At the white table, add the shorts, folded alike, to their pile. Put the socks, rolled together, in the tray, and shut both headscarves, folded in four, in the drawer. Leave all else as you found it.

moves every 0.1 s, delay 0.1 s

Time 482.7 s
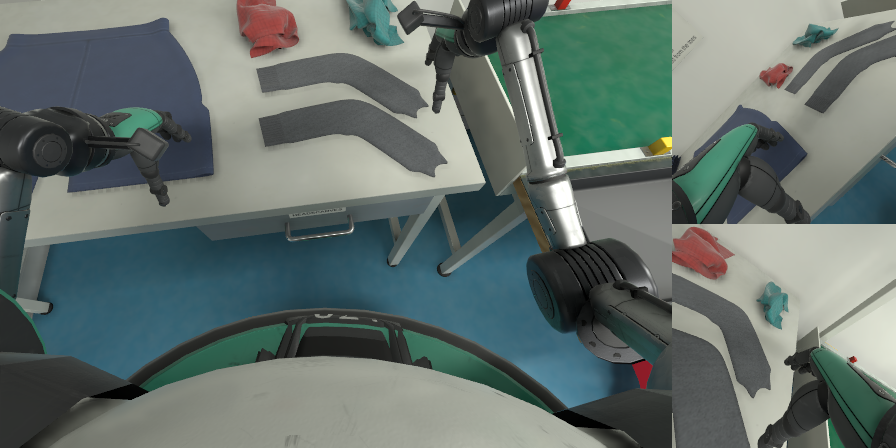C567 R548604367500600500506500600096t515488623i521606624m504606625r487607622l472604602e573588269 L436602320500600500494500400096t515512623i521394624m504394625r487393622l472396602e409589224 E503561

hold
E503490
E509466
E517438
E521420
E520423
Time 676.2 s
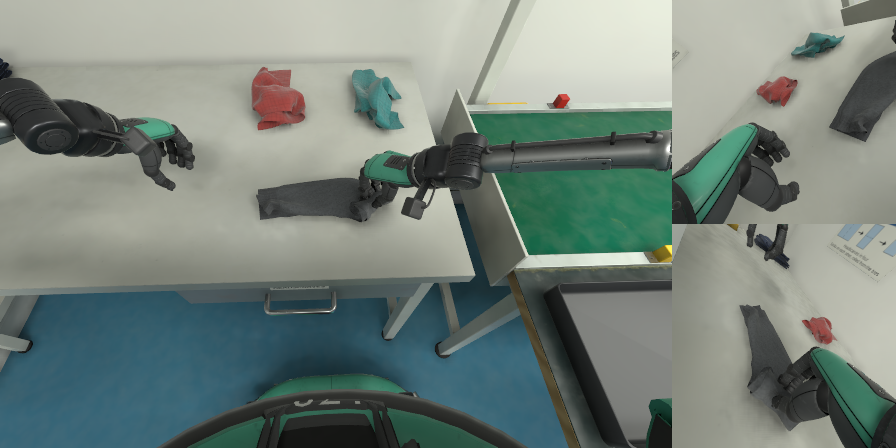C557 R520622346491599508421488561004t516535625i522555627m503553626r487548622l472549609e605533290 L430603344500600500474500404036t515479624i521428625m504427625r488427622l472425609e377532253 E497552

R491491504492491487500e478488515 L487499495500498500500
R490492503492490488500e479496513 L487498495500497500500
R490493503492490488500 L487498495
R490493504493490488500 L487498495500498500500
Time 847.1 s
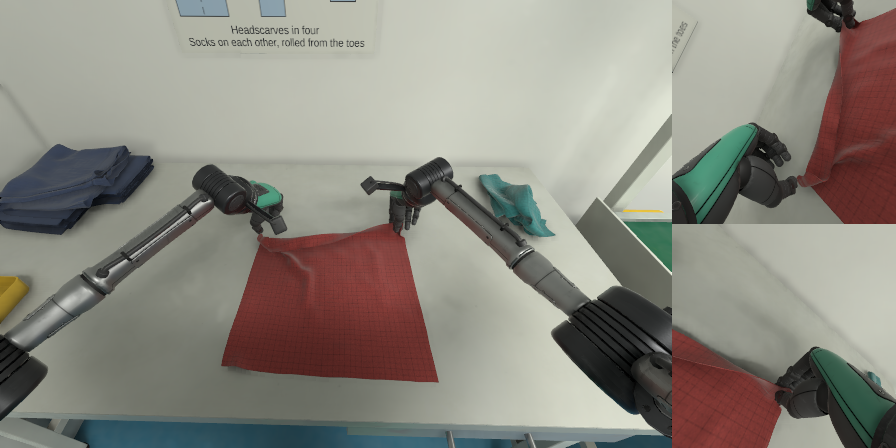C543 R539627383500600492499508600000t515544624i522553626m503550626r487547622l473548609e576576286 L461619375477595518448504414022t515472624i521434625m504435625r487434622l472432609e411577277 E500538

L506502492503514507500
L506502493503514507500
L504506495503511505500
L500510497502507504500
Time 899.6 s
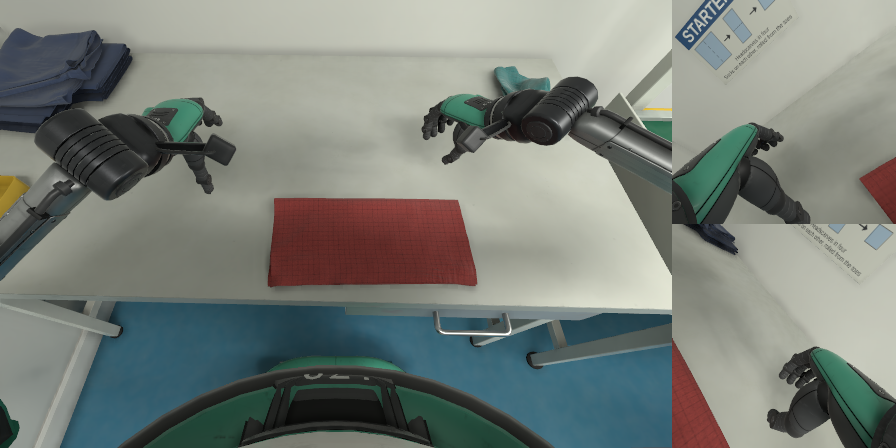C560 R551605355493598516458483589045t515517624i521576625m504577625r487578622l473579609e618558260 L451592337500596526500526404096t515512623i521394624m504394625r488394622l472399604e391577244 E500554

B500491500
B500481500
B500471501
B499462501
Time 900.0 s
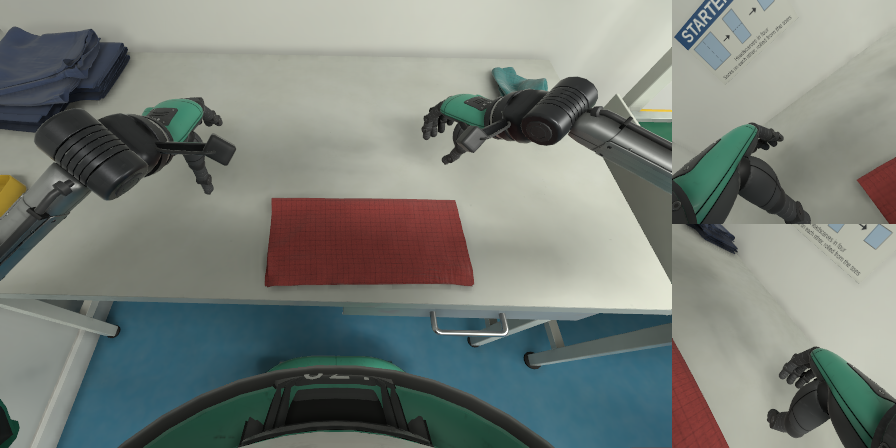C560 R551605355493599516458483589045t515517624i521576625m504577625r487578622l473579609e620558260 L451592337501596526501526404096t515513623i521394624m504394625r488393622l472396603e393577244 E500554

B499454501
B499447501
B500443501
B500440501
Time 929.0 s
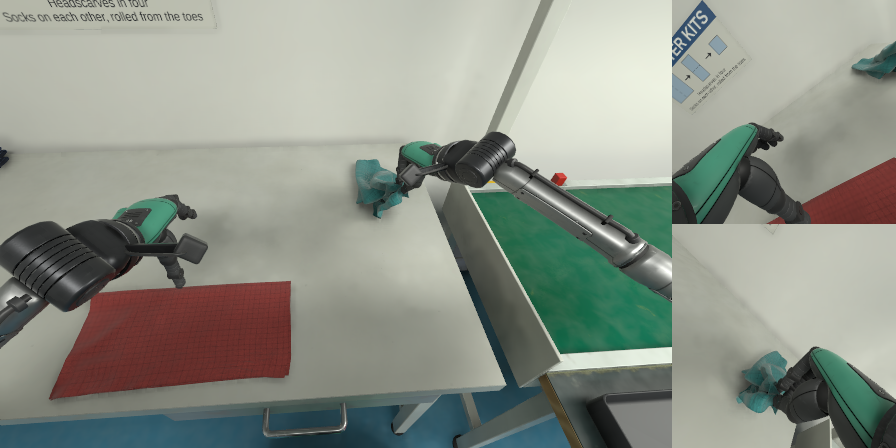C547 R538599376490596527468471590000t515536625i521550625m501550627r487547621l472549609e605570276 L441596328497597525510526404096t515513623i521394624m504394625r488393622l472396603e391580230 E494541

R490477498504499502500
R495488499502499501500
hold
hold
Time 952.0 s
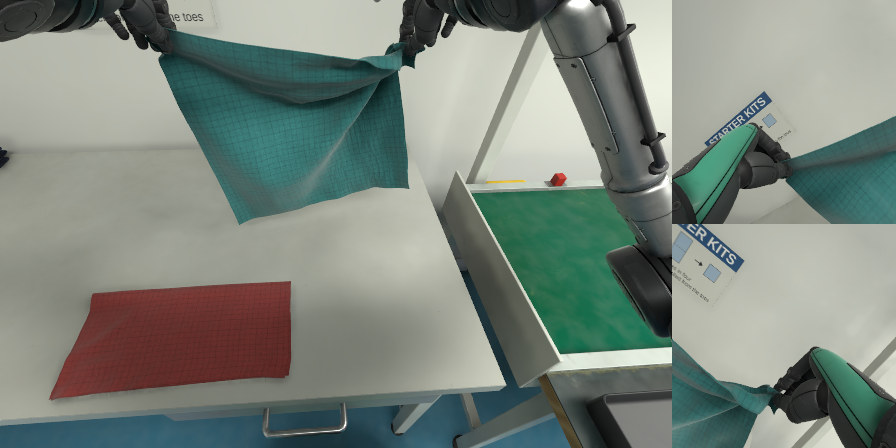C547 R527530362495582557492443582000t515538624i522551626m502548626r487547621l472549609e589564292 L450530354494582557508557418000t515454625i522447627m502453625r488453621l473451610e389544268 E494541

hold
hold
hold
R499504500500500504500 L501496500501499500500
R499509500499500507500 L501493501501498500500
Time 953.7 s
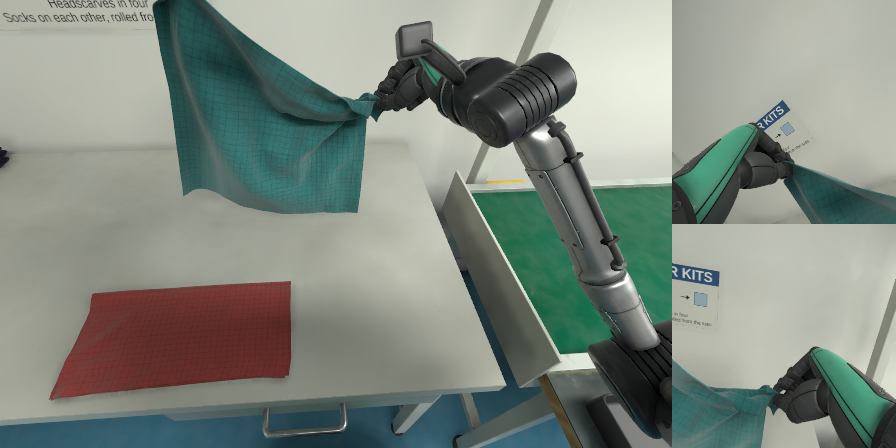C547 R520550362451570551521452585000t515538624i522551626m502547626r487547621l472549609e588585275 L454516358483575563518566427000t515454625i522447627m502454625r488453621l473451610e399538279 E494541

R488520500498499519500 L511487504504495501500
R488521499497499518500 L511488504504495501500
R487520499497500518500 L513488504504495502500e516488511
R486519499498500518500 L513489504503495501500
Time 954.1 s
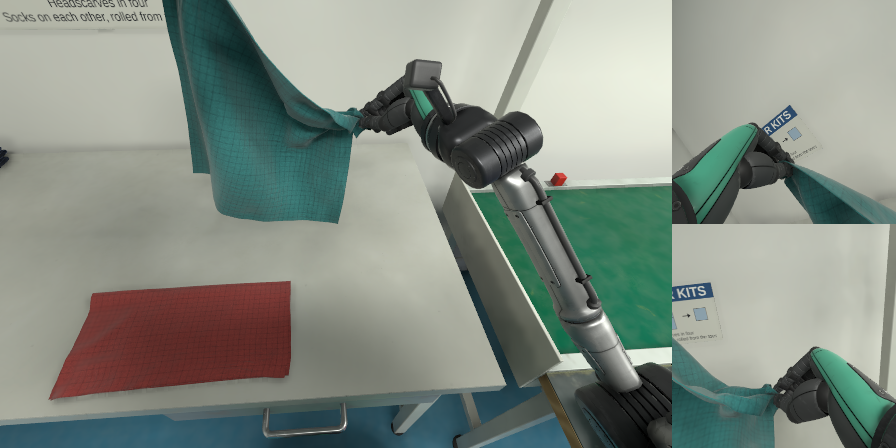C547 R515558362434557549531462587000t515538624i522551626m502547626r487547621l472549609e584593266 L458511360477572565522569431000t515454625i522447627m502454625r488453621l473451610e405535285 E494541

R485519499498500518500t504532485 L513489504504495501500
R485519499498500518500 L513490504503495501500
R485517499498500518500 L513491504503495501500
R485516499498499517500 L514492504503495501500
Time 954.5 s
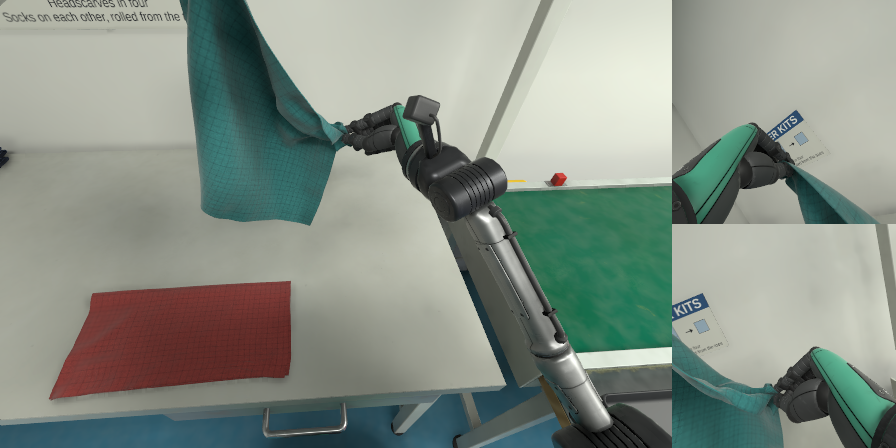C547 R509565361421540547539473588000t515539624i522551626m502548626r487547621l472549609e576600257 L463507362471569567525573436000t515454625i522447627m503454625r488453621l473451610e412531289 E494541

R485515499498499516500 L514493503504496501500
R485514499498500516500e487506488 L514494503503496501500
R484512499498500515500e492504492 L513494503503496501500
R485511499498500514500e494502494 L513495503503496501500
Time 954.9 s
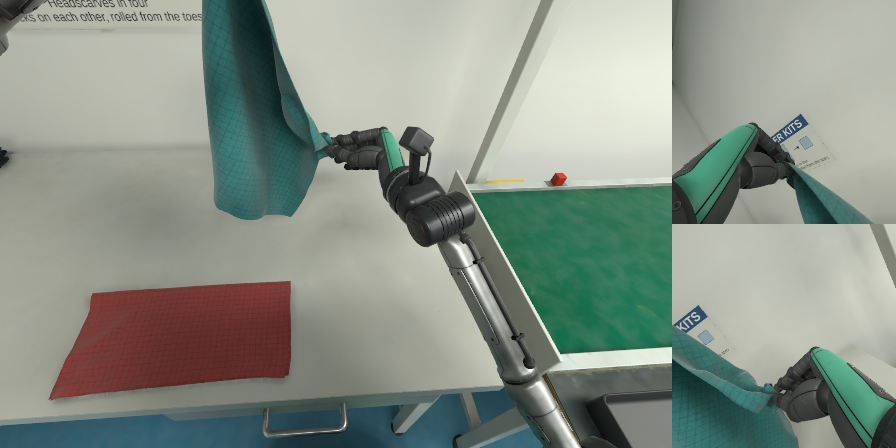C547 R502571361414522546543485589000t515539624i522552626m502548626r487547621l472549609e569604250 L468504364466566568528576441000t515454625i522447627m503454625r488453621l473451610e419528292 E494541

R486509500498499513500e494501495 L512495503503496501500
R488509499498499512500e494501496 L512496503502497501500
R489508499498500510500e492502496 L511497502502497500500
R490507499499500509500e491502496 L509498502502498500500
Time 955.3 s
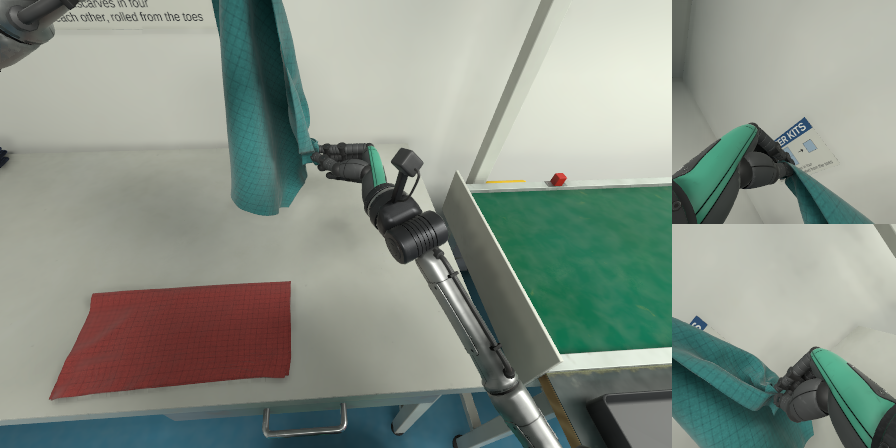C547 R496574361411507544544495590000t515539624i522552626m502548626r487547621l472549609e566604249 L473502365462563568530578445000t515454625i522447627m503454625r488453621l473451610e425525294 E494541

R493503500 L505499501
R497501500500500502500
hold
L500499499
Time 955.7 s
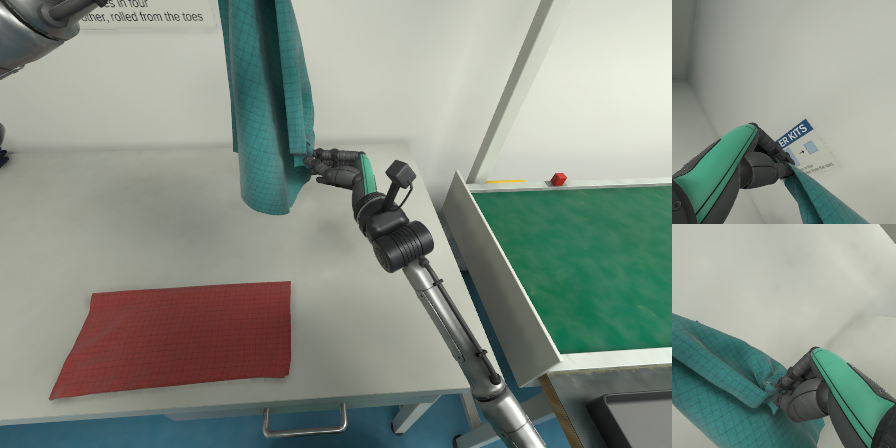C547 R493576361410500544544500590000t515539624i522552626m502548626r487547621l472549609e564605247 L475502366460562568531579447000t515454625i522447627m503454625r488453621l473451610e428525294 E494541

hold
hold
hold
Rt504530485i497479490m503491495r500501500l500501501
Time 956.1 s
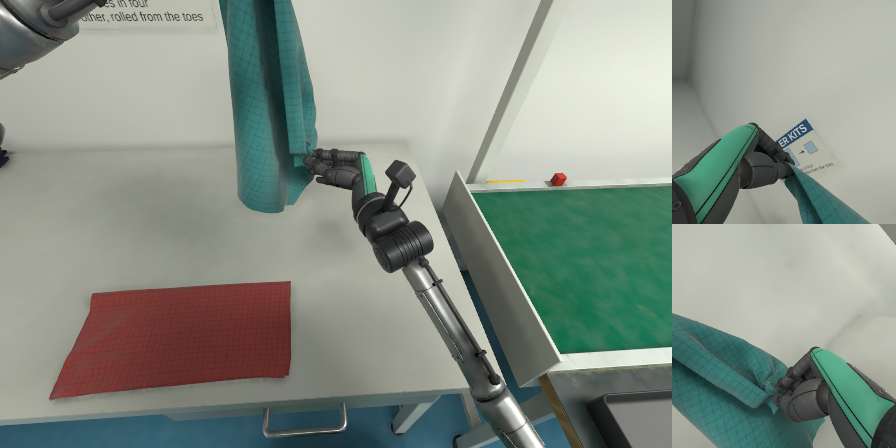C547 R493576361410500545545500590000t515539624i522552626m502548626r487547621l472549609e563605247 L475502365460562568531579447000t515454625i522447627m503454625r488453621l473451610e428525295 E494541

Rt502518492i499490496m502500498r499509502l497508502
Rt500493499i500512500m500519501r498523502l498522502
Rt499475501i499527500m500531500r499532501l501530500 L500500500500499500500
Rt500470501i499529499m501528500r500521499l503525499
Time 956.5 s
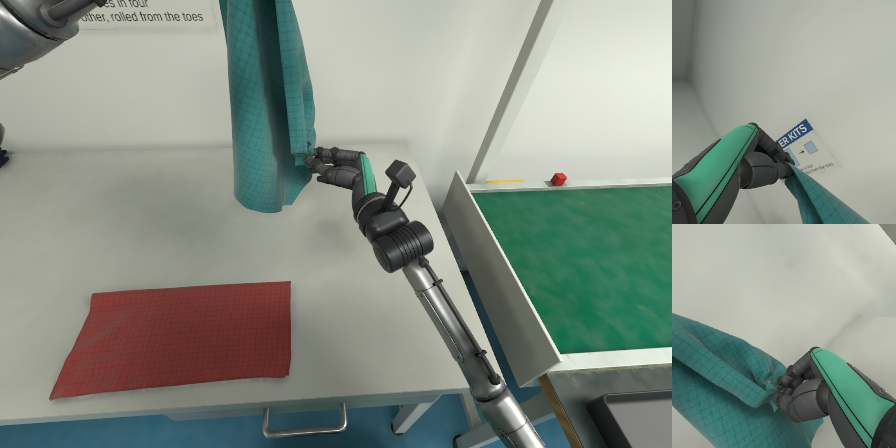C547 R493576361410500545545500590000t515540623i523554626m504553626r486556623l469557611e563605247 L475502365460562568531579447000t515454625i522447627m503454625r488453621l473451610e428525295 E494541

Ri499520499m501514499r502509498l502515498
Rt500491500m500507499r502506499l501507499
hold
Rm500502500
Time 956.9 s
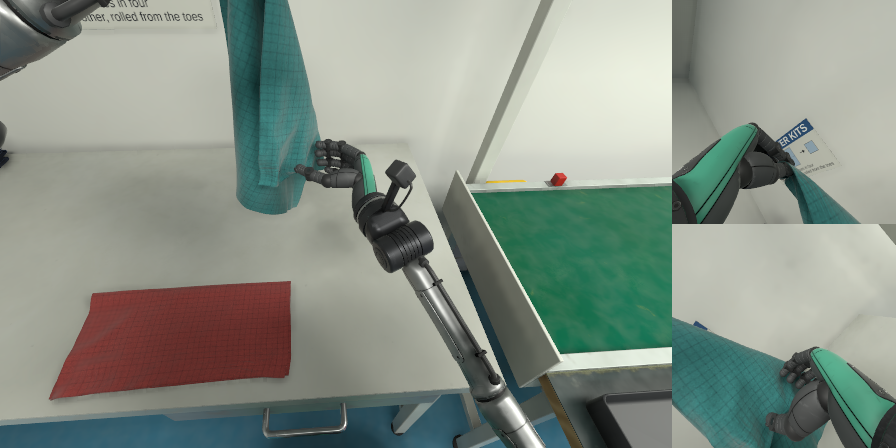C547 R493576361410500545545500590054t515511624i521582625m504580626r487578622l472583610e563605247 L475502366460562568532579447000t515454625i522447627m503454625r488453621l473451610e428525295 E494541

Rt500501500
hold
hold
hold
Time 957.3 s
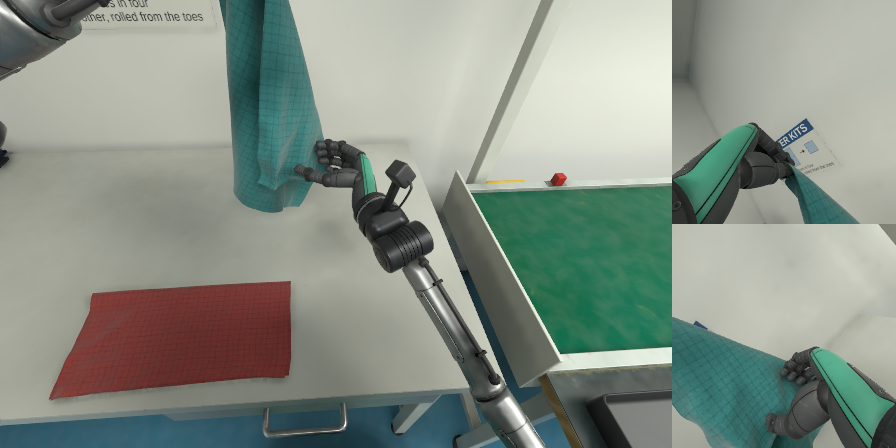C547 R493576361410500545545500590055t515512625i521582625m504582626r488582622l472585610e563605247 L475502366460562568532579447000t515454625i522447627m503454625r488453621l473451610e428525295 E494541

hold
hold
hold
hold
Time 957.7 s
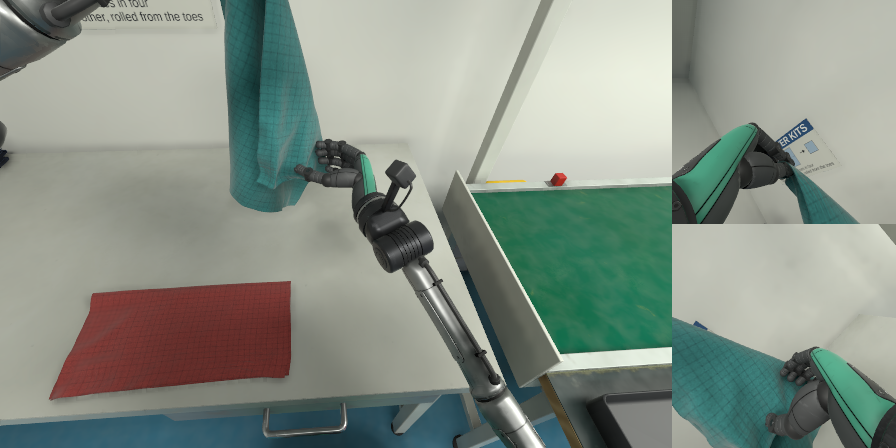C547 R493576361410500545545500590055t515512624i521582625m504582626r488582622l472585610e563605247 L475502366460562568532579447000t515454625i522447627m503454625r488453621l473451610e428525295 E494541

hold
hold
hold
hold
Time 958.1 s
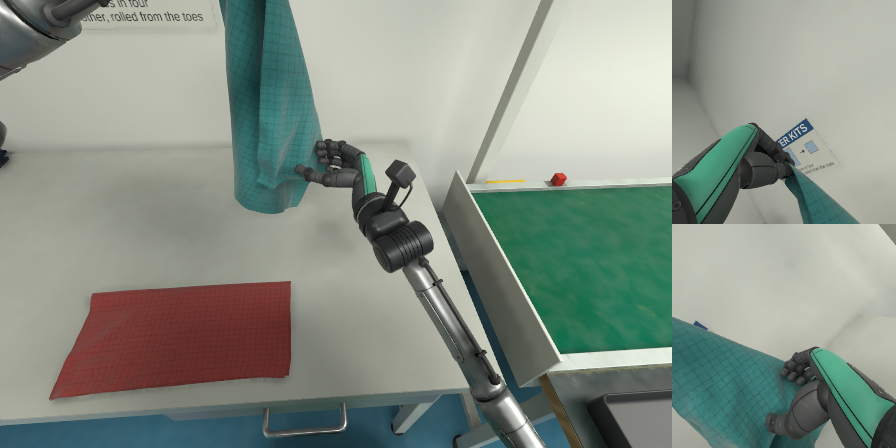C547 R493576361410500545545500590055t515512624i521582625m504582626r488582622l472585610e563605247 L475502366460562568532579447000t515454625i522447627m503454625r488453621l473451610e428525295 E494541

hold
hold
hold
hold
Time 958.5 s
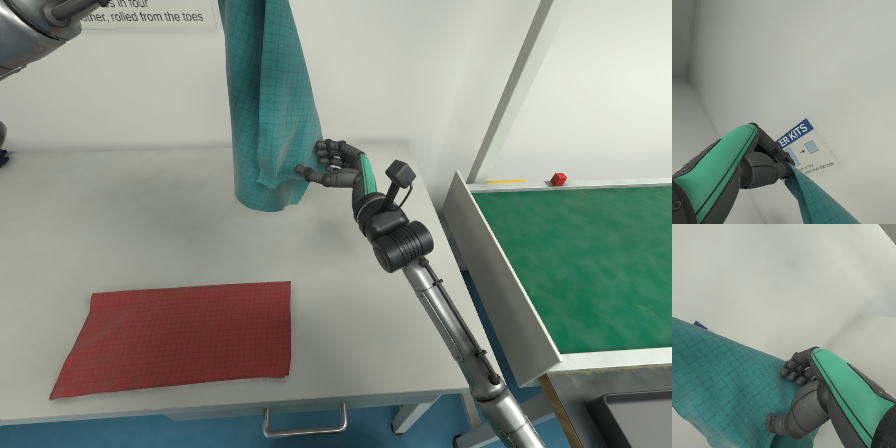C547 R493576361410500545545500590055t515512624i521582625m504582626r488582622l472585610e563605247 L475502366460562568532579447000t515454625i522447627m503454625r488453621l473451610e428525295 E494541

hold
hold
hold
hold
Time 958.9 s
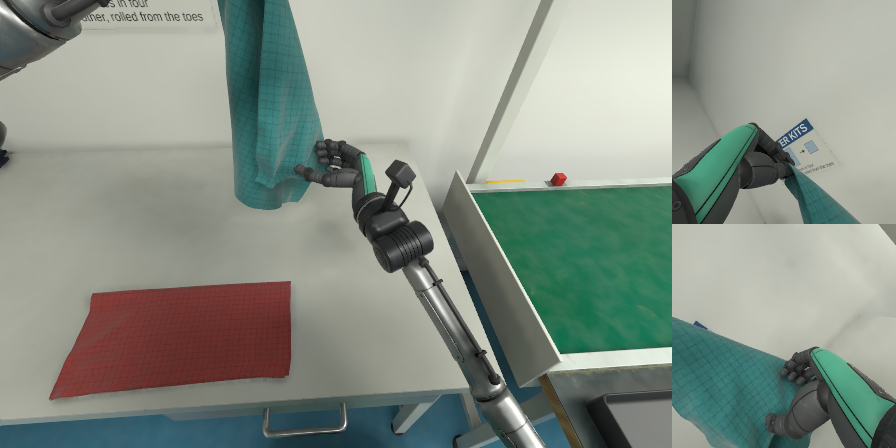C547 R493576361410500545545500590055t515512624i521582625m504582626r488582622l472585610e563605247 L475502366460562568532579447000t515454625i522447627m503454625r488453621l473451610e428525295 E494541

hold
hold
hold
hold
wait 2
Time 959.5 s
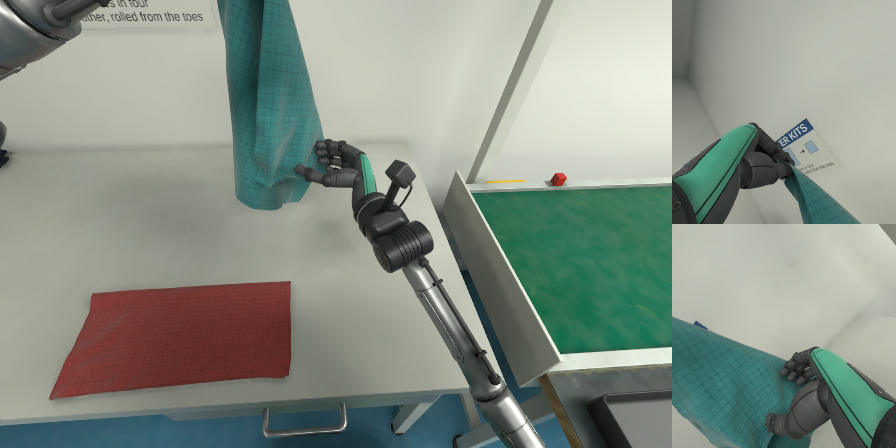C547 R493576361410500545545500590055t515512624i521582625m504582626r488582622l472585610e563605247 L475502366460562568532579447000t515454625i522447627m503454625r488453621l473451610e428525295 E494541

hold
hold
hold
hold
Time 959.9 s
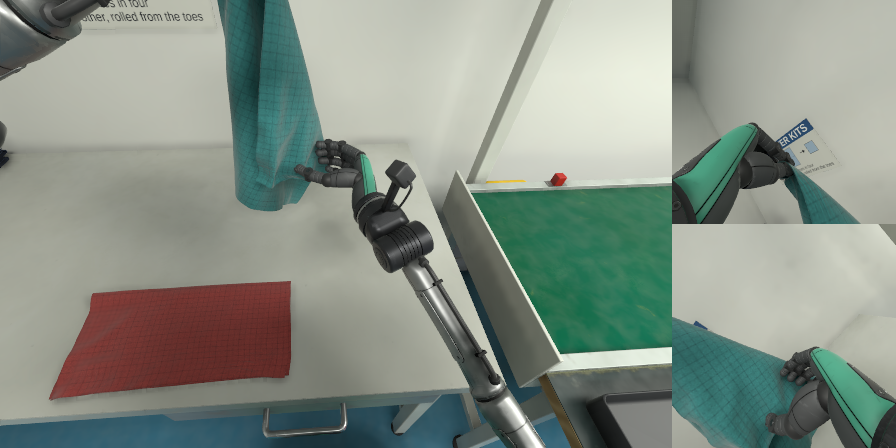C547 R493576361410500545545500590055t515512624i521582625m504582626r488582622l472585610e563605247 L475502366460562568532579447000t515454625i522447627m503454625r488453621l473451610e428525295 E494541

hold
hold
hold
hold
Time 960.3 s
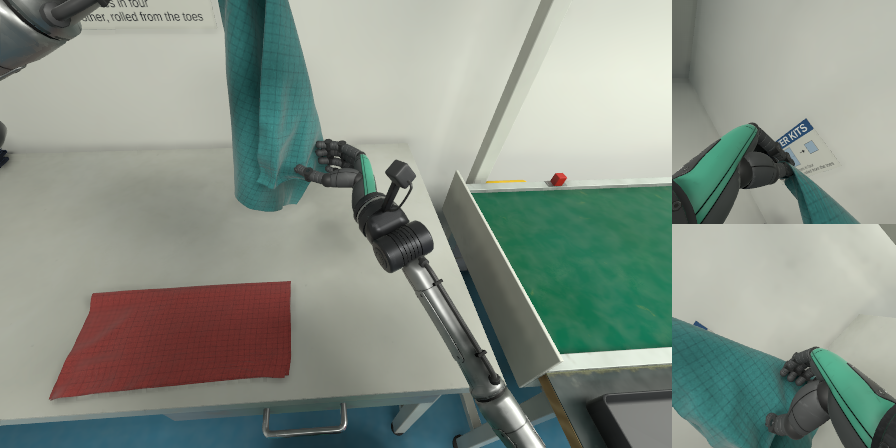C547 R493576361410500545545500590055t515512624i521582625m504582626r488582622l472585610e563605247 L475502366460562568532579447000t515454625i522447627m503454625r488453621l473451610e428525295 E494541

hold
R502499496499502499500
R504499492499504499500
R507499487499507498500e489504480
R509499484498509497500e490503477 L500499499
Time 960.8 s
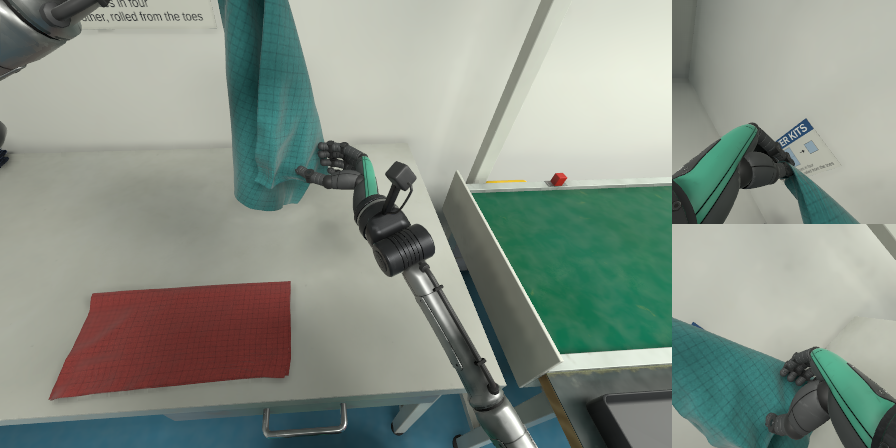C547 R495576359412501548548500588055t515512624i521582625m504582626r488582622l472585610e562605245 L475502366460562568532579447000t515454625i522447627m503454625r488453621l473451610e428525294 E494541

R510499482498510497500e491502476 L501500499500498498500
R511499482498510497500e491501476 L502500500499495497500
R511500483498510497500e492501477 L502502500498492494500
R511499483498510497500e493500479 L505503500498491493500e516488502
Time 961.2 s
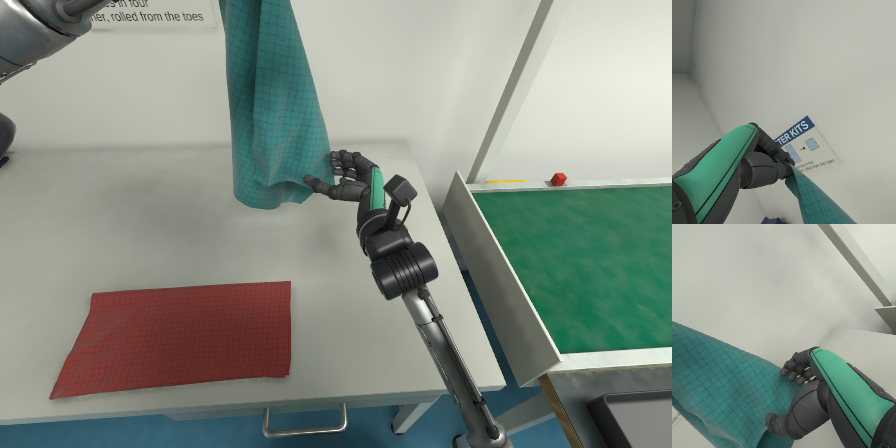C547 R499576353420507559559500581055t515512624i521582625m504582626r488582622l472585610e558606236 L476502366459563565536577448000t516454625i522447627m503454625r488453621l473451610e430524295 E494541

R509499484498509497500e495499482 L506504500498490493500e509458493
R508499484498509497500e497498484 L503503500497489493500e506441486
R506499487497509498500e496498488 L498501499497488492500e509444484
R502500489497510498500e494499493 L500503499497489491500e516459486
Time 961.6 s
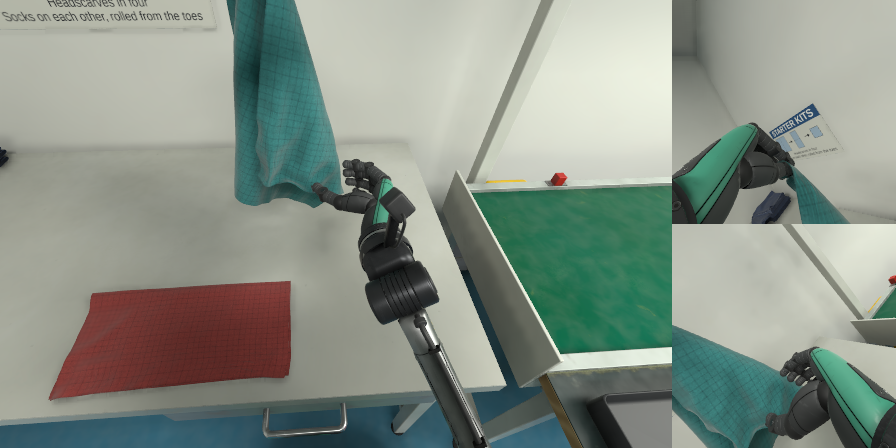C547 R503576346429512569569500572055t515512624i521582625m504582626r488582622l472585610e556606228 L477504365457570557551571452000t516454625i522446627m503455625r488453621l473451610e435511293 E494541

R500501491497510498500e493500497 L502503500497489491500e520469488
R499501491497510498500e495500500 L502503501497488491500e523476490
R499500492496510498500e496500503 L502503501497488491500e524481491
R499500492496510498500e497500506 L502503500497489491500e524485492
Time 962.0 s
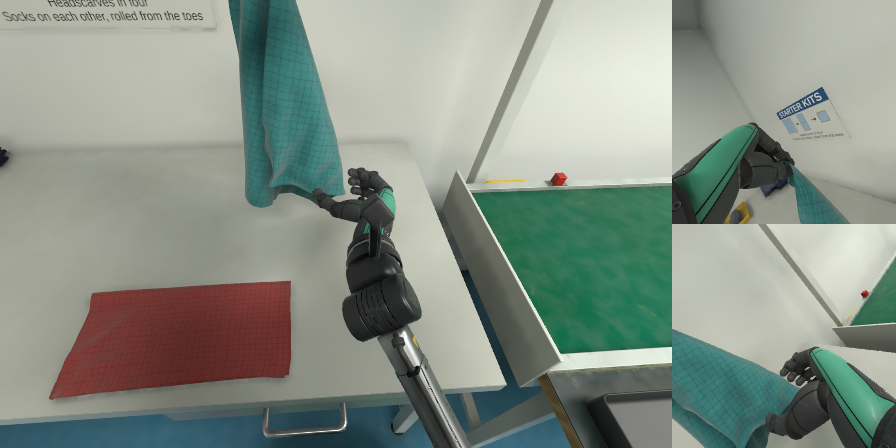C547 R504576343439517578579501562055t515512624i521582625m504582626r488582622l472585610e554606225 L477505365457577548567562459000t516454625i522446627m503455625r488453621l473451610e442497288 E494541

R499500491497510498500e498501507 L502503499497489492500e524489493
R499501491497510498500e499501509 L502504499497489492500e524493494
R499500491497510498500e498501511 L502503500497488491500e525496495
R499501492496510499500e498500513 L502503501498488491500
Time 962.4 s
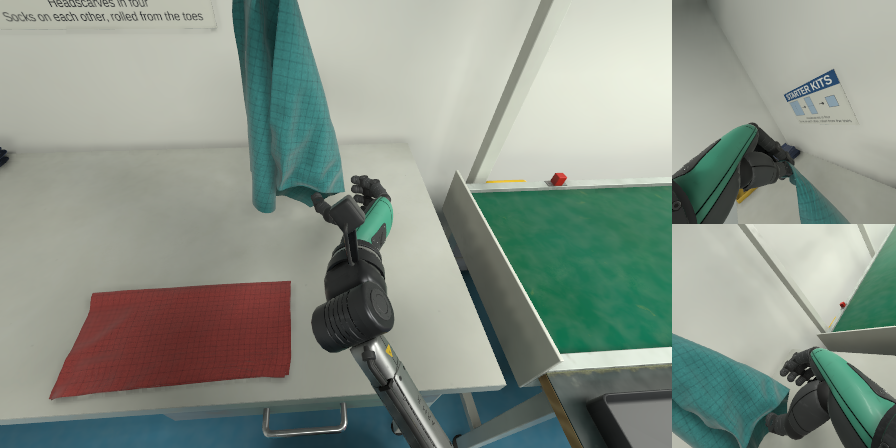C547 R504577340451522585587501549055t515512624i521582625m504582626r488582622l472585610e553606228 L478507365460583538579552468000t516453625i522445627m503455625r488453621l473451610e451493285 E494541

R498501492496510498500e497500514 L502503500498488492500t503467483
R498501492496510498500e497500515 L502504500497489492500
R499501491497510498500e496500516 L502504500497489491500
R499501492497510498500e496500517 L501504500497488491500
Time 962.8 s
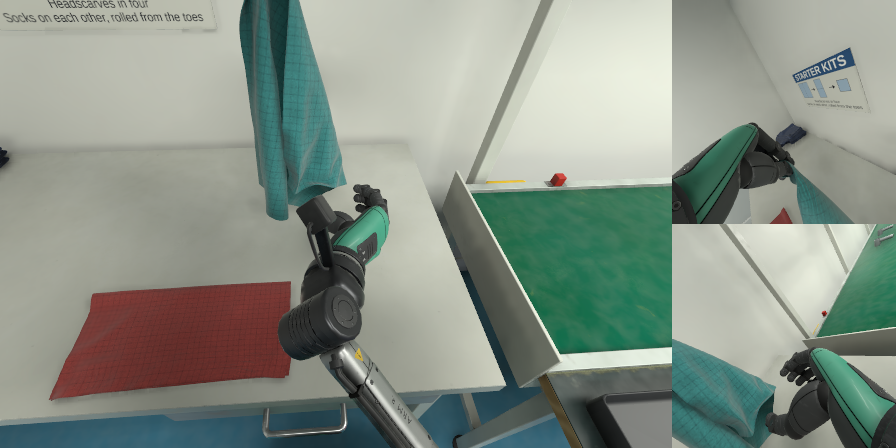C547 R504577337465528589593502536055t515512624i521582625m504582626r488582622l472585610e552606234 L479509365465589529589541480000t517453625i522445627m503455624r488453621l473451610e462493284 E494541

R499501492496510498500e495500518 L501504500497488492500
R499500492496510498500e494499518 L501502499498491493500
R499500493497508499500e495498516 L501501498500495496500
R499500495498506499500e496498512 L499500498501498498500
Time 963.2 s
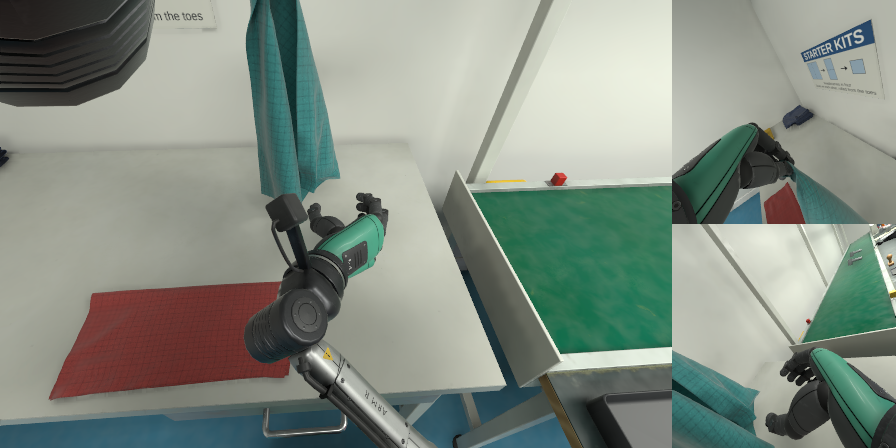C547 R504578333478533592597500523055t515512624i521582625m504582626r488582622l472585610e550606240 L480510364471593521595531492000t517453625i522444627m503455624r488453621l473451610e475500282 E494541

R499500497499504499500e497499508
hold
hold
hold
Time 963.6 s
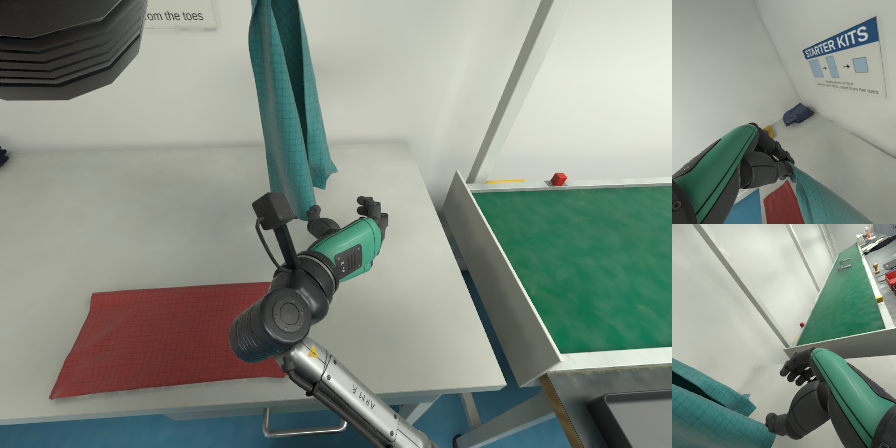C547 R505578332483534593598500518055t515512624i521582625m504582626r488582622l472585610e549605244 L480511364472594521595530493000t517453625i522444627m503455624r488453621l473451610e475499282 E494541

hold
hold
hold
hold
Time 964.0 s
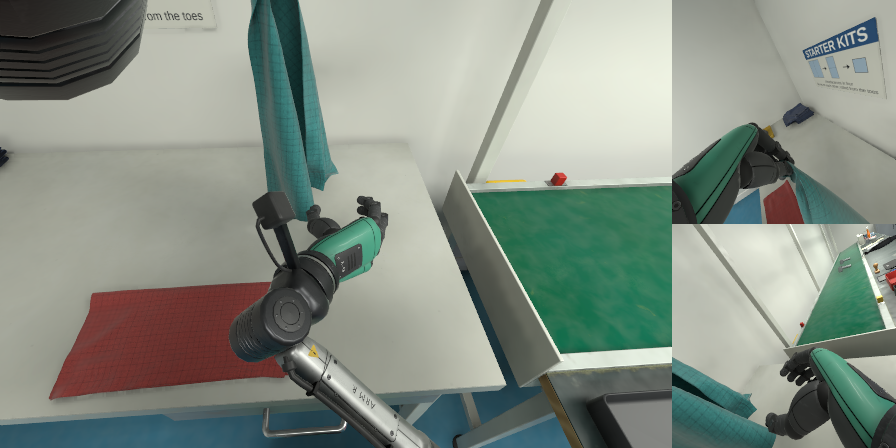C547 R505578332483534592598500518055t515512624i521582625m504582626r488582622l472585610e549605244 L480511364472593521595530493000t517453625i522444627m503455624r488453621l473451610e475499282 E494541

hold
hold
hold
hold
